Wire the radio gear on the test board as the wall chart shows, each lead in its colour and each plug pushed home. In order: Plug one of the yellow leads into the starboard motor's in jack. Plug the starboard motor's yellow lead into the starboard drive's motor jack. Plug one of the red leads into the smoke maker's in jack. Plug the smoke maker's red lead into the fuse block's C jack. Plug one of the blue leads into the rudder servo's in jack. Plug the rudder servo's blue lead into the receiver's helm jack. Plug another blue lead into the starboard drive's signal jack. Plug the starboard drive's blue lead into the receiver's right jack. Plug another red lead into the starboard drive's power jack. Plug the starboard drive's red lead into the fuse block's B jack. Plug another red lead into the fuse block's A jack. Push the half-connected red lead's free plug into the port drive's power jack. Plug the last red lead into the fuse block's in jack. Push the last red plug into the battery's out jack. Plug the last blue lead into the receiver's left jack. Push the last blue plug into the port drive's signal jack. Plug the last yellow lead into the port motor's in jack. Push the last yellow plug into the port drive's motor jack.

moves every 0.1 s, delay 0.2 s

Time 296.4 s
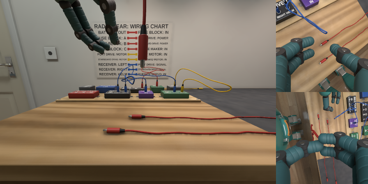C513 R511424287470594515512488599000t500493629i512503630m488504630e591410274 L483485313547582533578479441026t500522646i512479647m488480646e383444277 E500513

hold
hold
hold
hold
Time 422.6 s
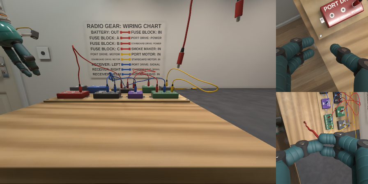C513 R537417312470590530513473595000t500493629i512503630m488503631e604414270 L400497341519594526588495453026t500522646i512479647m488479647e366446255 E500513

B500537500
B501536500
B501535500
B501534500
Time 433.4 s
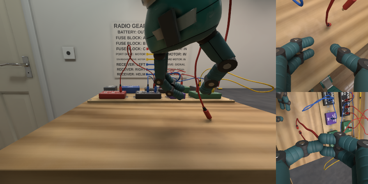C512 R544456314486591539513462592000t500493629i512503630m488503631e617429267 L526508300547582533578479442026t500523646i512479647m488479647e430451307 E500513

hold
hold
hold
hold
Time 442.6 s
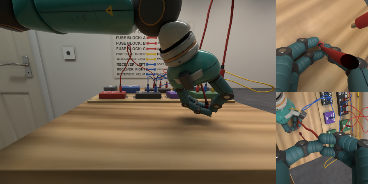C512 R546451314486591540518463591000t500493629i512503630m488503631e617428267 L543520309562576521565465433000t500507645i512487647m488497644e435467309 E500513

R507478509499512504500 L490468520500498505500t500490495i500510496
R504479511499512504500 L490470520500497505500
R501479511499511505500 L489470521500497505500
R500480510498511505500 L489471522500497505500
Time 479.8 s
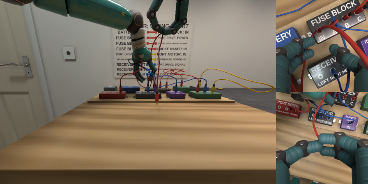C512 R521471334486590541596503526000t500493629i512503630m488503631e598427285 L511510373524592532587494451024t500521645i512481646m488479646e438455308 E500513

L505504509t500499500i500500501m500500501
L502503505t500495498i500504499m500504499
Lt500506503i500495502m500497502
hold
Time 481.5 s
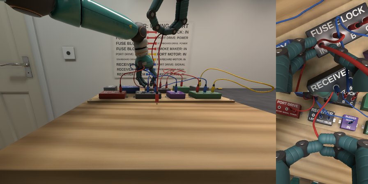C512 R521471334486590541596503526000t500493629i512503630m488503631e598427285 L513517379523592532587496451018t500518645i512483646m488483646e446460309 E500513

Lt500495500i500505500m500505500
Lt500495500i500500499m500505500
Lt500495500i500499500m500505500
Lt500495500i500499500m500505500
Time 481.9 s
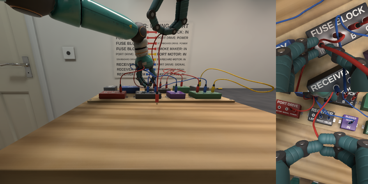C512 R521471334486590541596503526000t500493629i512503630m488503631e598427285 L513517379523592532587496451008t500512645i512487647m488488647e446460309 E500513

Lt500501500m500505500
Lm500505500
Lm500505500
Lt500499500m500501500
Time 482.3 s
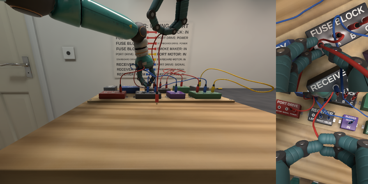C512 R521471334486590541596503526000t500493629i512503630m488503631e598427285 L513516379523592532587495451002t500509646i512485647m488494647e446460309 E500513

Lt500494498i500505498m500502498
Lt500490496i500508497m500504497
Lt500488495i500509497m500507497
Li500509497
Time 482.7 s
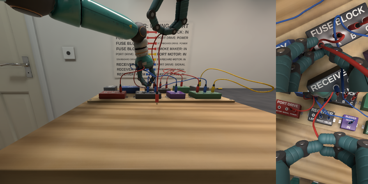C512 R521471334486590541596503526000t500493629i512503630m488503631e598427285 L513517379523592532587496451000t500509645i512486647m488498646e446460309 E500513

Lm500505498
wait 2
Lt500484492i500515494m500510495
L500500500t500477486i500521491m500516491
L501500500t500477486
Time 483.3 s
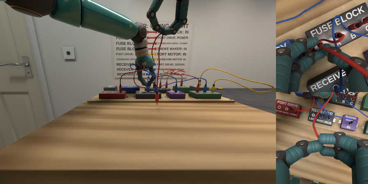C512 R521471334486590541596503526000t500493629i512503630m488503631e598427285 L513517379523592532587496451000t500507645i512486647m488499645e446460309 E500513

Lt500477486i500521490m500515491
L501502500
L501504500
L500506499
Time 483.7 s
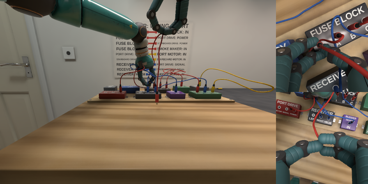C512 R521471334486590541596503526000t500493629i512503630m488503631e598427285 L514517379523592532587496451000t500505644i512487647m488502644e446460309 E500513

L500509499
hold
hold
hold
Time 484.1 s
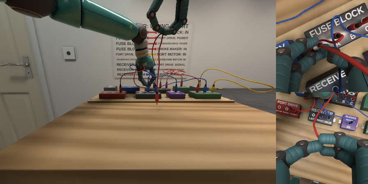C512 R521471334486590541596503526000t500493629i512503630m488503631e598427286 L514517379523592533587496451000t500505644i512487646m488502644e446460309 E500513

hold
L499508501
hold
L499509502
hold
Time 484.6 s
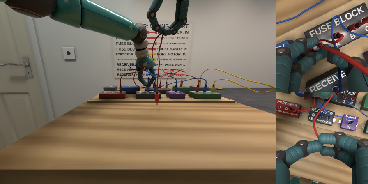C512 R521472334486590541596503526000t500493629i512503630m488503631e598427286 L514517379523592533587496451000t500505644i512487646m488502644e446460309 E500513

L499509502
hold
L499509501
L499509500
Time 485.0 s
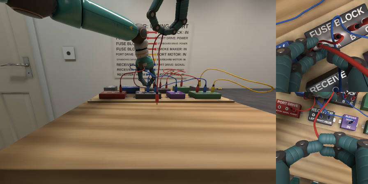C512 R521471334486590541596503526000t500493629i512503630m488503631e598427286 L514517379523592532587496451000t500505644i512487646m488502644e447461309 E500513

L499509499
L499509499
L499509499
L499509499
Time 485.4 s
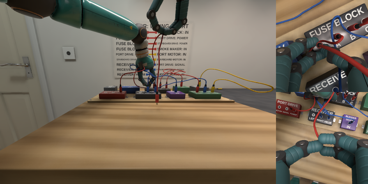C512 R521471334486590541596503526000t500493629i512503630m488503631e598427286 L514517379523592533587496451000t500505644i512486646m488502644e446460309 E500513

hold
hold
hold
L499509500
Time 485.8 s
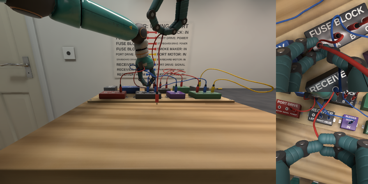C512 R521471334486590541596503526000t500493629i512503630m488503631e598427286 L514517379523592533587496451000t500505644i512487646m488502644e446460309 E500513

L498509500
L497509500
L497509500
L497509500
hold
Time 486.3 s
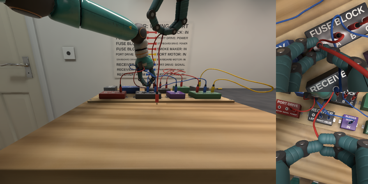C512 R521471334486590541596503526000t500493629i512503630m488503631e598427286 L514517379523592533587496450000t500505644i512487646m488502644e446460309 E500513

L499509500
hold
L500509500
hold
L501509500
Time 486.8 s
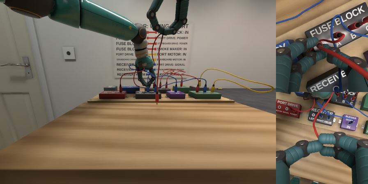C512 R521471334486590541596503526000t500493629i512503630m488503631e598427286 L514517379523592533587496450000t500505644i512487646m488502644e445460309 E500513

hold
hold
L499509500
hold
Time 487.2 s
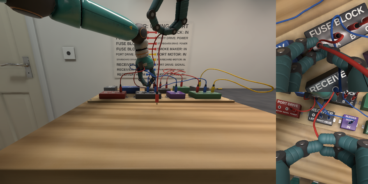C512 R521471334486590541596503526000t500493629i512503630m488503631e598427286 L514517379523592533587496451000t500505644i512487646m488502644e446460309 E500513

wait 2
L500510500
L501510500
L501510500
L501510500
hold
L500510500
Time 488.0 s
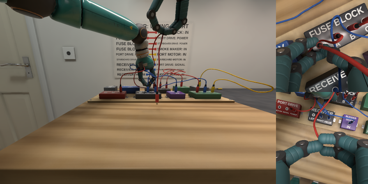C512 R521471334486590541596503526000t500493629i512503630m488503631e598427286 L514517379523592533587496451000t500505644i512486646m488502644e446460309 E500513

L499510500
L498510500
hold
L498510500
hold
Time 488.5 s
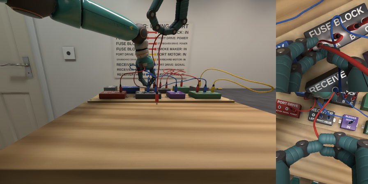C512 R521471334486590541596503526000t500493629i512503630m488503631e598427286 L514517379523592533587496451000t500505644i512487646m488502644e446460309 E500513

hold
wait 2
L499508500
L499506500
L499504500
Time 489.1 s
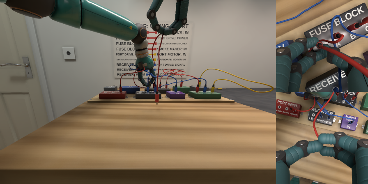C512 R521471334486590541596503526000t500493629i512503630m488503631e598427286 L514517379523592533587496450000t500505644i512487646m488502644e446460309 E500513

L499502500t500479487i500521491m500513492
Lt500487492i500515494m500505496
Lt500504499i500502498m500490500
L500502500t500516502i500494500m500481502
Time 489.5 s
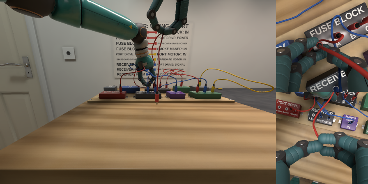C512 R521471334486590541596503526000t500493629i512503630m488503631e598427286 L514517379523592532587496451000t500505644i512486646m488502644e446460309 E500513

Lt500518502i500492500m500484502
Lt500517502i500491501m500485502
Lt500507501i500496501
Lt500501500m500495501
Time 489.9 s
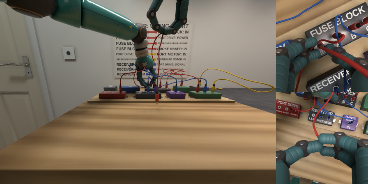C512 R521471334486590541596503526000t500493629i512503630m488503631e598427285 L514517379523592532587496451009t500513644i512484646m488490645e446460309 E500513

L499500499
L497495495
L494490490t500499500
L493487487m500499500
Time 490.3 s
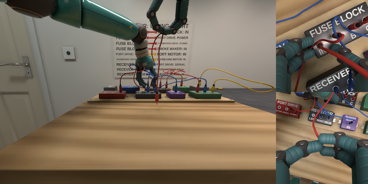C512 R521471334486590541596503526000t500493629i512503630m488503631e598427285 L514517379523592532587496451027t500523645i512478647m488480646e446460309 E500513

L492486486
L492486486
L492488486
L495493491
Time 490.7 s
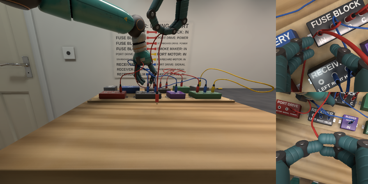C512 R521471334486590541596503526000t500493629i512503630m488503631e598427285 L511513374523592532587496451026t500522645i512478647m488479647e439456309 E500513

hold
hold
hold
hold
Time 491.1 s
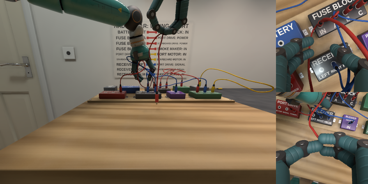C512 R521471334486590541596503526000t500493629i512503630m488503631e598427285 L508509370523592532587496451026t500522645i512478647m488479647e435453308 E500513

hold
L504503507500500498500t500496500i500505500m500504500
L508506515500500497500t500495499i500505499m500504499
L508507517t500497500i500504500m500503500
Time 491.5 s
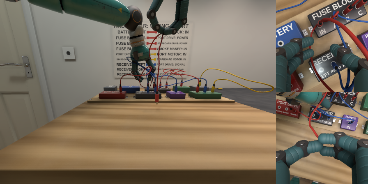C512 R521471334486590541596503526000t500493629i512503630m488503631e598427285 L509509370523592532587495451026t500522645i512478647m488479647e435453308 E500513

L507506514500500498500t500495498i500505498m500505498
L506505511t500489496i500509497m500509497
L504504508t500500501i500499500m500500501
L503502505t500504502
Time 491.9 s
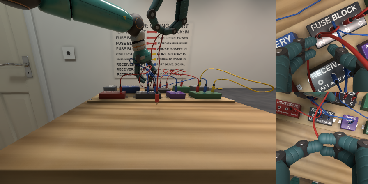C512 R521471334486590541596503526000t500493629i512503630m488503631e598427285 L512511376526591531587492451017t500518645i512483646m488483646e441457309 E500513

Li500495502m500496502
L500500500
hold
hold
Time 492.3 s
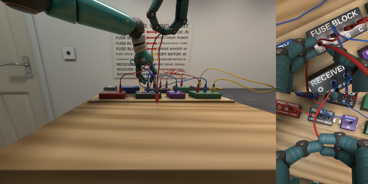C512 R521471334486590541596503526000t500493629i512503630m488503631e598427285 L513512378526591531587492451016t500517645i512484646m488484647e443458309 E500513

L500505501501500501500
L500509501
L501511501
L500509501
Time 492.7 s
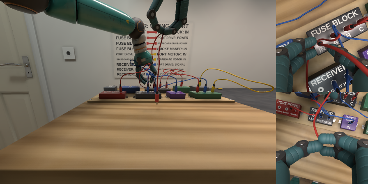C512 R521471334486590541596503526000t500493629i512503630m488503631e598427285 L513513378526591532587493451018t500518645i512483647m488483647e443459309 E500513

L500506500
hold
hold
Lt500496500i500504500m500504500
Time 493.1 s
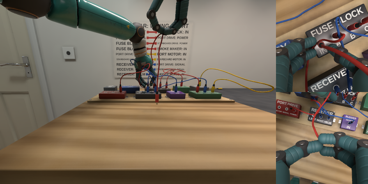C512 R521471334486590541596503526000t500493629i512503630m488503631e598427285 L513517379526591532587493451018t500518645i512483647m488483647e444460309 E500513

Lt500495500i500505500m500505500
Lt500495500i500505500m500505500
Lt500495500i500505500m500505500
Lt500495500i500500499m500505500
L500500500t500495500m500505500
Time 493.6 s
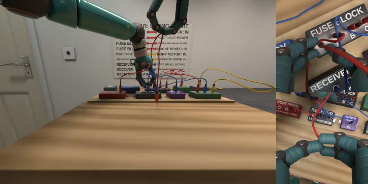C512 R521471334486590541596503526000t500493629i512503630m488503631e598427285 L513517379526591532587493451011t500514645i512486647m488487647e444461309 E500513

Lt500495500m500506500
Lt500501500m500506500
Lm500506500
Lt500498499m500501499
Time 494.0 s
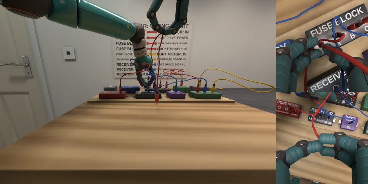C512 R521471334486590541596503526000t500493629i512503630m488503631e598427285 L513517379526591532587493451003t500509646i512486646m488493647e444461309 E500513

Lt500493498i500503499m500503498
Lt500489496i500506498m500505497
Lt500491497m500504498
hold
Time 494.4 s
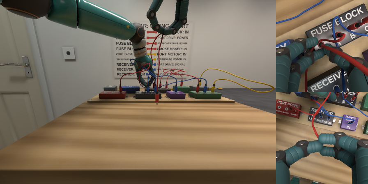C512 R521471334486590541596503526000t500493629i512503630m488503631e598427285 L513517379526591532587493451000t500509645i512486646m488497646e444461309 E500513

hold
Lt500488494i500509497m500507497
L501500500t500483491i500514495m500511494
Lm500512494
L501501500
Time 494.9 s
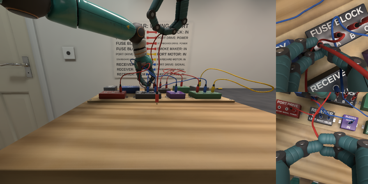C512 R521471334486590541596503526000t500493629i512503630m488503631e598427285 L513517379526591532587493451000t500506645i512486646m488498646e444461309 E500513

L501502500t500489494i500510496m500506497
L501504499t500490495i500510497
L500506499t500488494i500511496m500506497
L500508500t500486492i500513495m500509495
